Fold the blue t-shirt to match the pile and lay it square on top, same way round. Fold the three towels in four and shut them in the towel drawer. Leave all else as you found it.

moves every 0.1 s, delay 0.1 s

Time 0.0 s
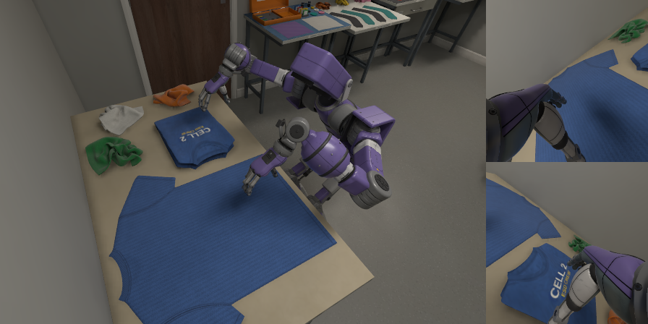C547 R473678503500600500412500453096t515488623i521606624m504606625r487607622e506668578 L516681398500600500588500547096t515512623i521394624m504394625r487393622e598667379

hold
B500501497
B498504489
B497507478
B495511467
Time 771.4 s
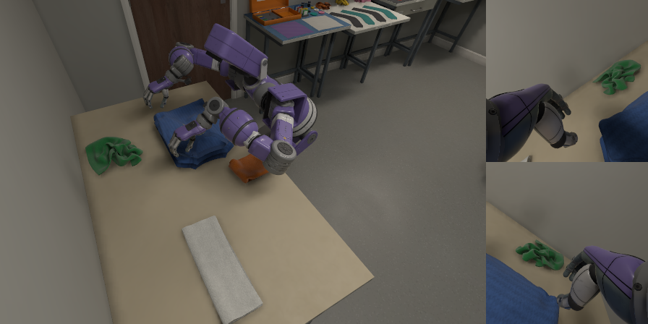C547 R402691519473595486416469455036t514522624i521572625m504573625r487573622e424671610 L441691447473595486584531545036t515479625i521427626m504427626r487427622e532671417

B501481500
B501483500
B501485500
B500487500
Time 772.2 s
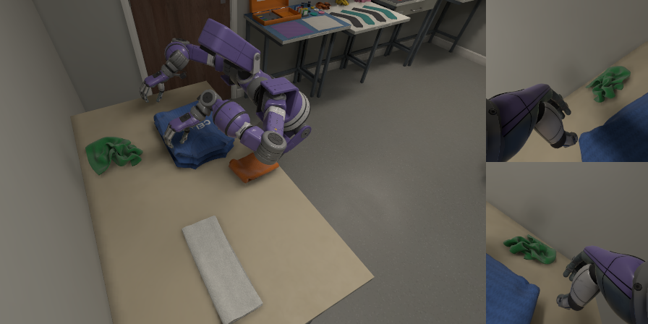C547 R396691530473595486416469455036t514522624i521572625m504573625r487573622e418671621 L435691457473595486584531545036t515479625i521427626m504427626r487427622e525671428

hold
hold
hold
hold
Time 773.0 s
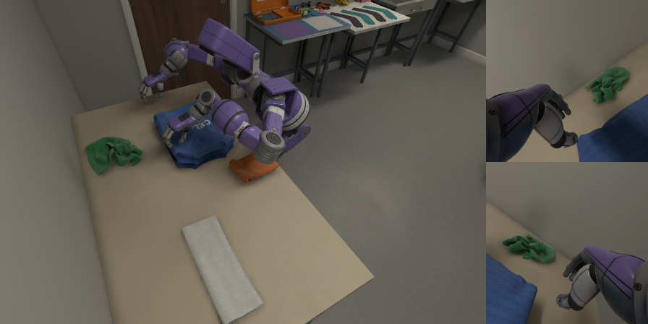C547 R394691531473595485417469453036t515522624i521572625m504573625r487573622e418671622 L433690458473595486584531545036t515479625i521427626m504427626r487427622e524671429

R482501515501490499500 L479499516499500501500
R477501518501487499500 L473498520499500502500
R474501520501485498500 L470498522498500502500
R472501520500483498500 L468499524498500503500e462495514
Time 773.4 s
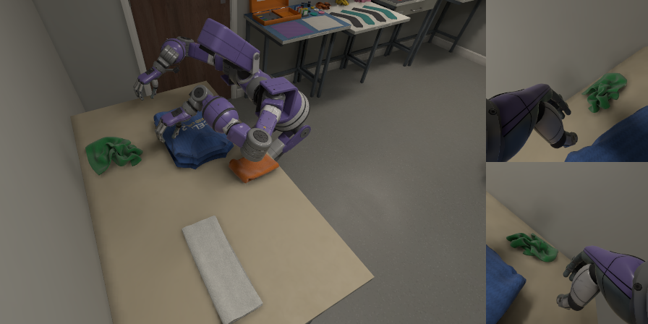C547 R386691537477596483425472440036t515522624i521572625m504573625r487573622e422673631 L424690465470594485583533545036t515479625i521427626m504427626r487427622e513670431

R472502518500483498500 L467500523498500503500
R474503514500483499500 L468500521
R476503511500483500500 L469501520499500502500
R476505511499483500500 L469502520499500503500
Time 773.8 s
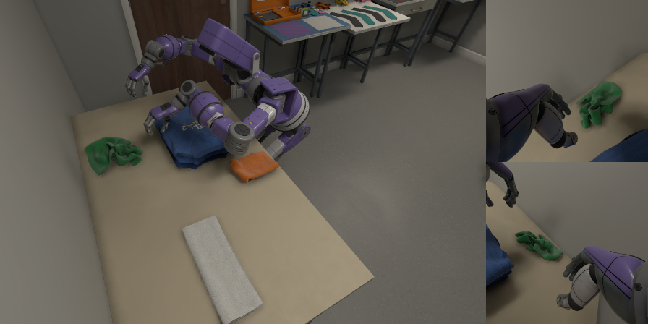C547 R376692544484597479441474423036t515522624i521572625m504573625r487573622e426675638 L410690474468593483582536544036t515479625i521427626m504427626r487427622e498669437

R477506510499483501500 L470504520499500503500e473501518
R477508508499483501500 L470506519499500503500e474501519
R478509506498484501500e492503489 L471507517e476500520
R478511504498484501500 L471509517499500502500
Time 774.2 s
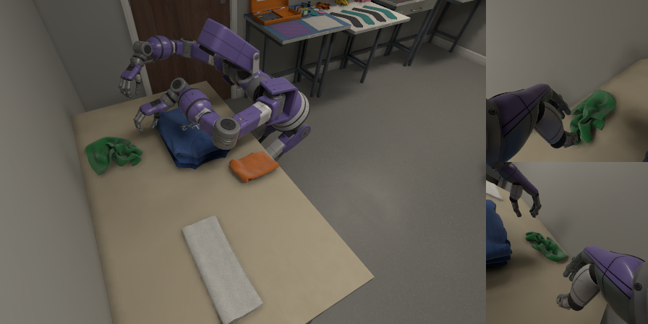C547 R366695548490596474461472412036t515522624i521572625m504573625r487573622e425677636 L398691482465592481581540544036t515479625i521427626m504427626r487427622e486669445

R479511503498484501500 L472510516499500503500
R482512502499485501500 L475511514
R485509500499488501500 L480509511499500502500
R489507499499491501500 L485506508
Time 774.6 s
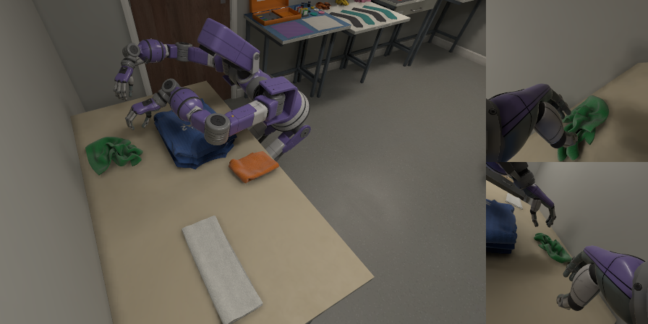C547 R358699549495595470481470407036t515522624i521572625m504573625r487573622e421679629 L387695489463591480580542543036t515479625i521427626m504427626r487427622e477671453

R493505499500494501500 L490505505499500501500
R496503500500496500500 L494502503
hold
L500500500
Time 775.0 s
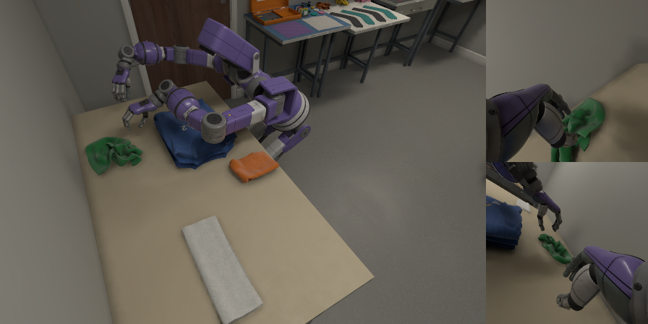C547 R356701548497595469489469406036t515522624i521572625m504573625r487573622e418680623 L383697491462590479579544543036t515479625i521427626m504427626r487427622e474673457

hold
L500501500500501500500t500501500i500499500m500499500r500499500
L495503499500502501500
L491506499500504501500t500502500i500498500m500498500r500498500
L485512498500506501500t500502500r500498500
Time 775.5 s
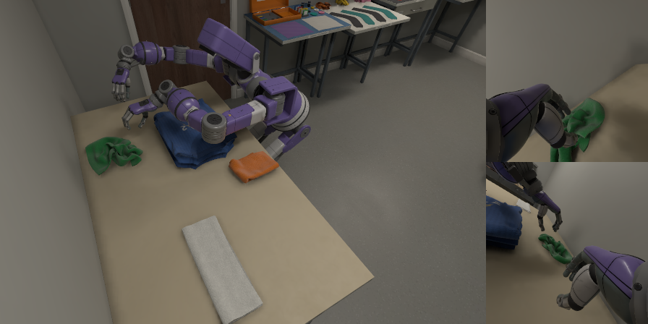C547 R356701548497595469489469406036t515522624i521572625m504573625r487573622e418680623 L382697491461590479579544542038t515479625i521427626m504427626r487426622e474673457

L482516498499508501500e501508499
L482520498499509502500t500503500i500497500m500497500r500497500e501510498
L484522498500509502500t500502500i500498500m500498500r500498500e502512497
L487525497500507502500t500503500i500498500m500498500r500498500e501515499
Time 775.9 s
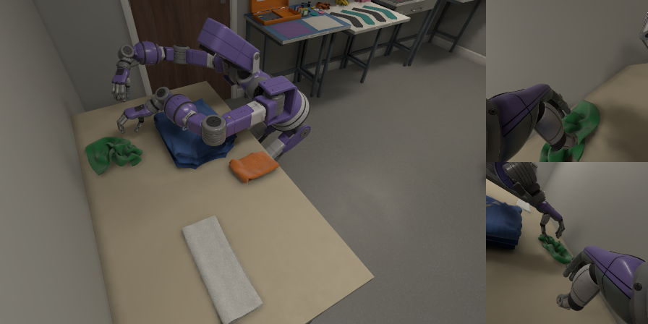C547 R356701548497595469489469406036t515522624i521572625m504573625r487573622e418680623 L375703490458589483583546533042t515482625i521425626m504424626r487424622e474676457

L489524497
L493520499500502501500
L496517499
L499509499
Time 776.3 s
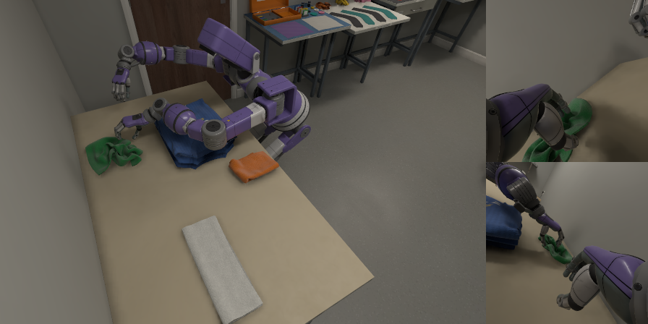C547 R356701549497595469489469406036t515522624i521572625m504573625r487573622e418680623 L371713489455588485584547528046t514484625i521423626m504423626r487422622e474682457

hold
hold
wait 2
L499502500500499500500
L498504500
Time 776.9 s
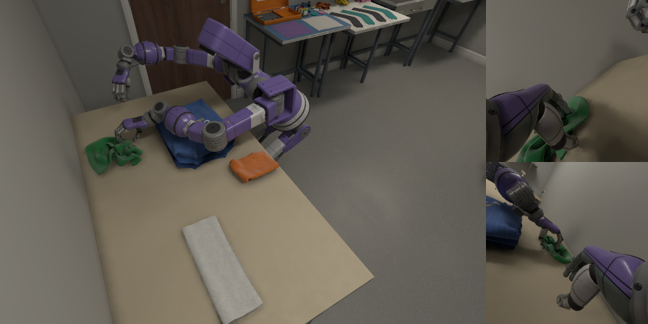C547 R356701548497595469489469406036t515522624i521572625m504573625r487573622e418680623 L370715489455588486584547527046t514484625i521423626m504423626r487422622e474683457

L497505500
hold
hold
Lt501500500
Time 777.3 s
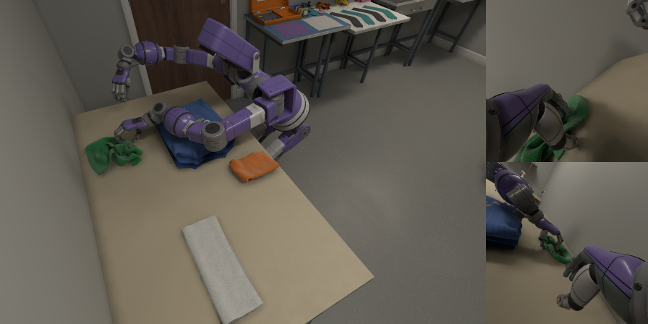C547 R356701548497595469489469406036t515522624i521572625m504573625r487573622e418680623 L370717489455588485584547528046t514484625i521423626m504423626r487422622e474684458

hold
Lt500499500i500501500m500501500r501501500
L498501499t500499500
L496501498t500498500i500502500r500504500
L495501497m500501500r500501500
L495501497499500500500r500503500
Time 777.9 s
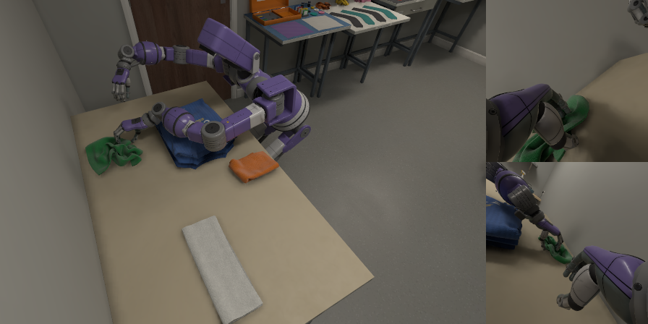C547 R356701548497595469489469406036t515522624i521572625m504573625r487573622e418680623 L369717489455588485584547528044t515483625i521424626m504423626r488424622e473684458

L495501497499500501500t500493499i500505499m500503499r500506500
L496500498t501487498i499508499m500505499
L497500498t501481496i499511498m500507499r500504500
L497499498t501482496i500511498m500507499r500503500
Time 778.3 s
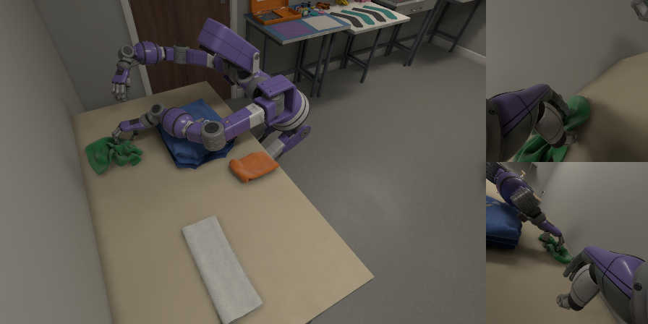C547 R356701548497595469489469406036t515522624i521572625m504573625r487573622e418680623 L367717487455588485583548528029t516473623i521431625m504428625r488430622e473685459

Lt501486496i500509498m500507499r500505500
L498499499t501491498i500507499m500506499r500506500
L498499499i500505499m500505499r500505500
L499499499t500500501i500502500m500503500r500504500
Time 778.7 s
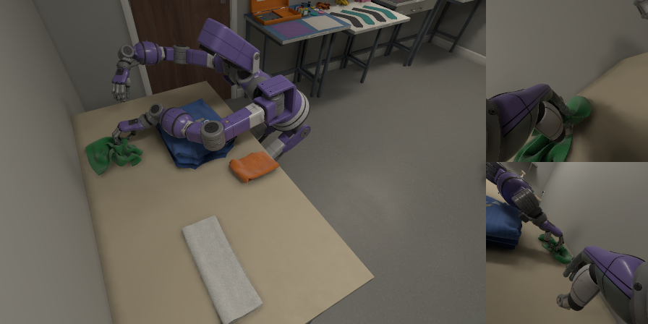C547 R356701548497595469489469406036t515522624i521572625m504573625r487573622e418680623 L366717487454588485583548528004t517458620i521441623m504436623r488436622e472685460

Lt499503502i500501501m500501501r500504500
Lt499506502i500500501
Lt499506502r500503500
Lm500501501r500503500
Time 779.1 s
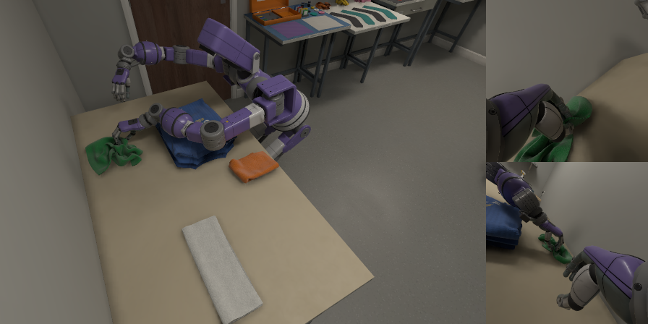C547 R356701548497595469489469406036t515522624i521572625m504573625r487573622e418680623 L366717487454588485583548528007t516462622i521441624m504438624r488440622e472685460

Lt500503502i500499501
Lt500503501
Lr500501500
Lt500501500m500501500r500502500
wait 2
L499501500
L499502499
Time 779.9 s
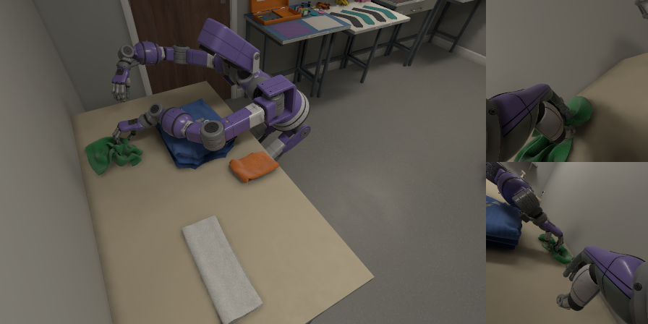C547 R356701548497595469489469406036t515522624i521572625m504573625r487573622e418680623 L366717487454588485583548528012t515467624i521440625m504440625r488445622e472685460

L498503499
L499503499
hold
Lt500501501
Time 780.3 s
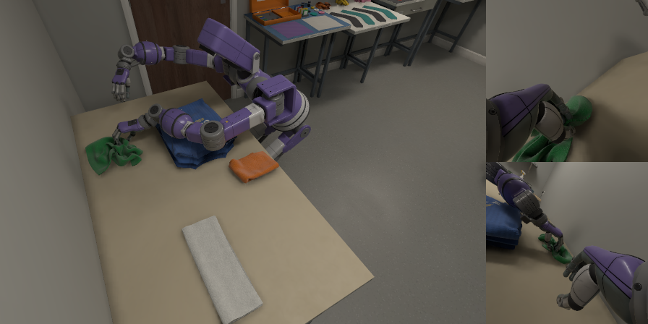C547 R356701548497595469489469406036t515522624i521572625m504573625r487573622e418680623 L365718486454588485583548528012t515467624i521440625m504440625r488445622e472685460

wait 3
Li500499500m500499500r500498500
Lt500501500i500498500m500498500r500494500
Li500498500r500493500
Li500498500r500494500
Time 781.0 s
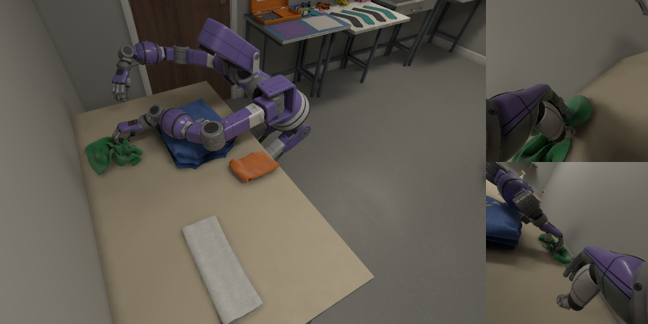C547 R356701548497595469489469406036t515522624i521572625m504573625r487573622e418680623 L365718486454588485583548528014t515468625i521439625m504439625r488442622e472685460

hold
Lt500496500i500504500m500504500r500503500
Lt500493498i500503499m500502499r500506500
Lt501485496i500508498m500504499r500506500
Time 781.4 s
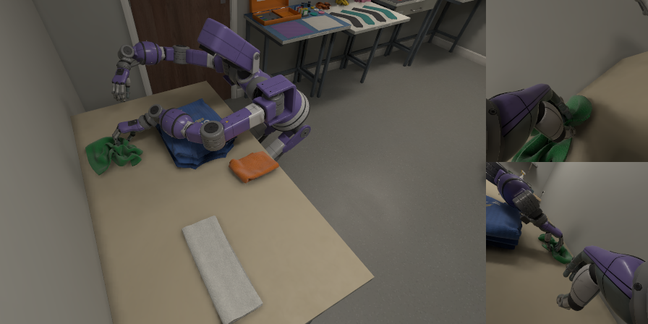C547 R356701548497595469489469406036t515522624i521572625m504573625r487573622e418680623 L365718486454588485583548528014t515468625i521438625m504439625r488438622e472685460

Lt502479492i500511496m500505498r500504500
hold
Lr500502500
Li499509497m501504499
Lt501485494
hold
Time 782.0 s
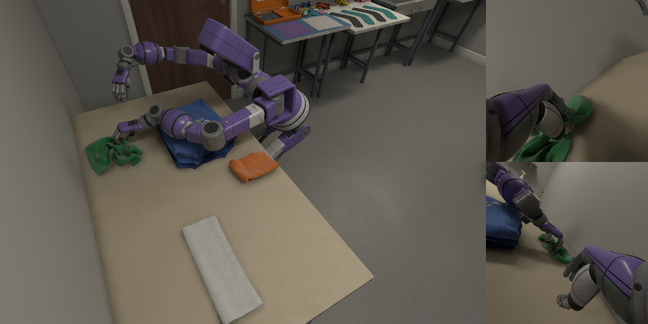C547 R356701548497595469489469406036t515522624i521572625m504573625r487573622e418680623 L365718486454588485583548528000t516458622i521443624m504443624r488445622e472685460

Li499510497r500501500
Lm500504498
Lt501484493r500501500
Lm500504498r500501500
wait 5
L500499500
L500497500
L500495500
L500494500e498492500
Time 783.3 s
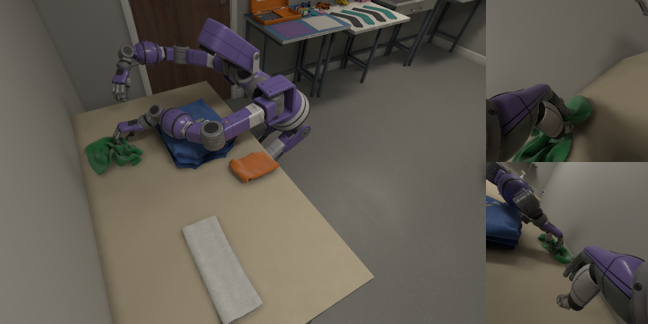C547 R356701548497595469489469406036t515522624i521572625m504573625r487573622e418680623 L365717486454588485583548528000t516458623i521443625m504444624r488446622e472685460

L500494500e498492500
L500494500
L500493500
L500493500
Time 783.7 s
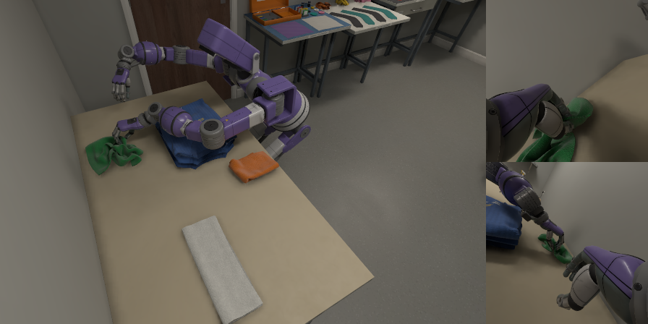C547 R356701548497595469489469406036t515522624i521572625m504573625r487573622e418680623 L365715486454588485583548528000t516458623i521443625m504444624r488446622e472683460

L500494500
L500494500
L500495500
L500497500i500510496
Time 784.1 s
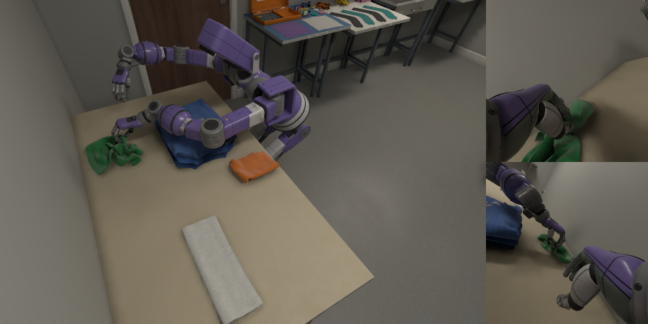C547 R356701548497595469489469406036t515522624i521572625m504573625r487573622e418680623 L365712486454588485583548528000t516458623i521443625m504444624r488446622e472681460

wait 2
Li499510496
L500499500
R501499500 L500496500
R501498500t500499500 L500492500
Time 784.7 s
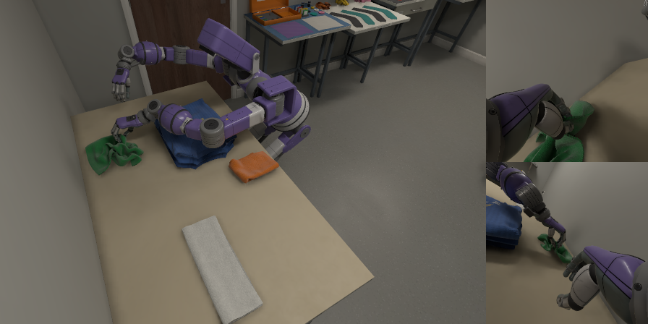C547 R356701548497595469489469406036t515522624i521572625m504573625r487573622e418680623 L365711486454588485583548528000t516458623i521443625m504444624r488446622e472681460

R501497500499500501500 L500489500
R501496500i500501500m500501500r500501500 L500486500500500499500
R502496500498500500500 L500482500
R503494500498500500500t501499500i500501500m500501500 L500477499501500499500
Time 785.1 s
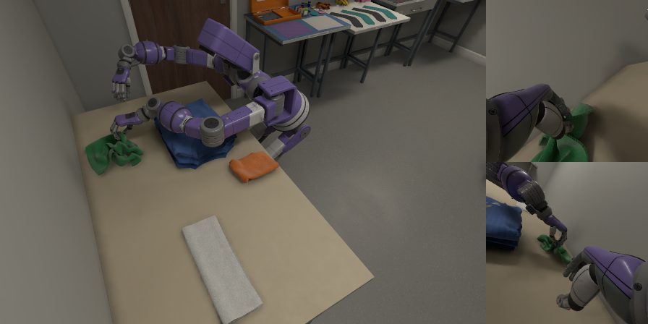C547 R356700548496595468489468406037t514521624i521573625m504573625r487574622e418680623 L365707486455588485583548528000t516458623i521443625m504444624r488446622e472679460

R504494500497501500500i500501500 L500473499e499483501
R504492499497500500500t500498500i500501500m500501500r500501500 L501470498500500499500e500480501
R504492499497500500500i500501500 L501467498500500499500e500480502
R504491499496500501500t500498500i500502500m500502500r500502500 L501463497500500499500e501479502
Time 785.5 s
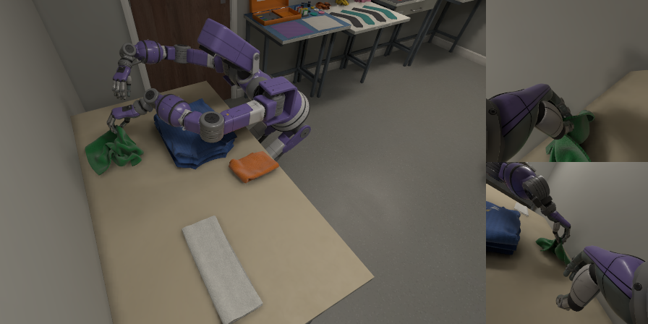C547 R358697548496594465489465407039t515520624i521574625m504574625r487574622e419680625 L365697486456589485584547528000t516458623i521443625m504444624r488446622e472673460

R505491499496500501500 L502462497501500498500
R505491499496500500500t500498500m500502500r500502500 L502462497
R506491498496500500500i500501500 L502462497
R506492499496500501500t500498500i500501500m500501500 L502462495500500499500
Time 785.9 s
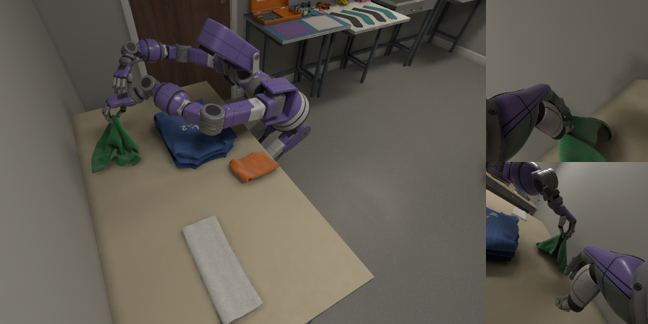C547 R359693547495592460489460409043t515518624i521576625m504576625r487576622e420680627 L366682485458590486585545528000t516458623i521443625m504444624r488446622e472665461

R506492500497500501500i500501500 L502462495500500498500
R505491499497500500500i500501500m500501500r500501500 L503463496e501478508
R506491498496500500500i500501500 L503463496e502477508
R506491499496500500500t500499500i500501500r500501500e504496507 L503462495
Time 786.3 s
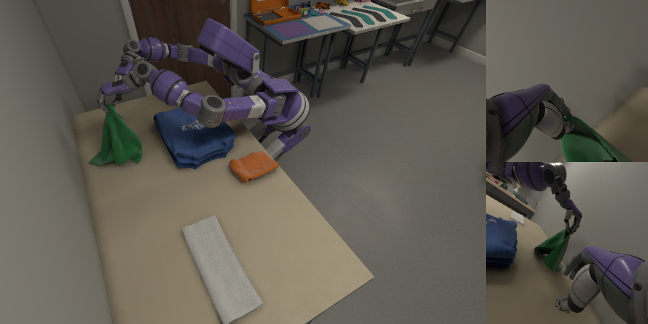C547 R362690547494589456490455411046t515516624i521577625m504577625r487577622e421681629 L367667483460590486586543528000t516458623i521443625m504444624r488446622e472657464

R506492499497499500500e504496506 L505463495
R506491499497499501500i500501500m500501500r500501500e503500504 L506463495500500501500
R507492498497499501500e503502504 L508464495
R507492499496499500500t500499500e503500505 L510464496500500502500
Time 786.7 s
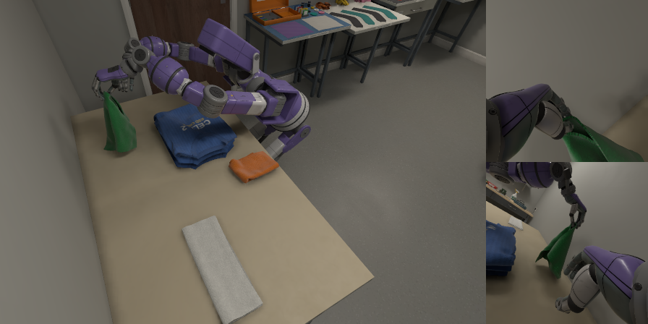C547 R364686546494587451491451413047t515516624i521578625m504578625r487578622e422680632 L369651481459590486586543528000t516458623i521443625m504444624r488446622e473648467

R507492499496499500500 L512464496
R506492498497499500500i500501500 L513465494499500501500
R507492498497499500500 L514465495499500501500
R507493498497499500500m500501500r500501500 L514467495
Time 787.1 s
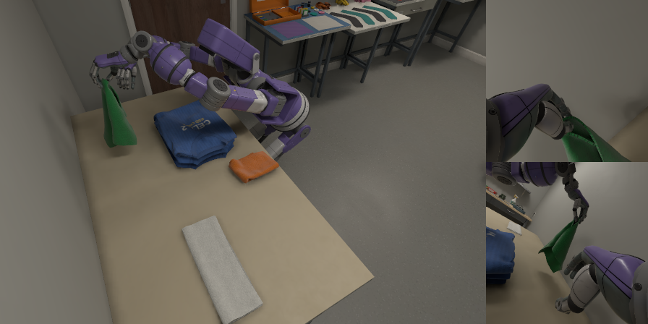C547 R367683545494585447492447416048t515515624i521578625m504578625r487579622e423680633 L373636479457589486585545528000t516458623i521443625m504444624r488446622e476642468

R507493499497500500500 L516466495500499502500
R507492498497500500500t500499500 L517466496
R507492499497499500500 L518468495499500501500
R507493498497499500500i500501500r501501500 L519467495499500501500
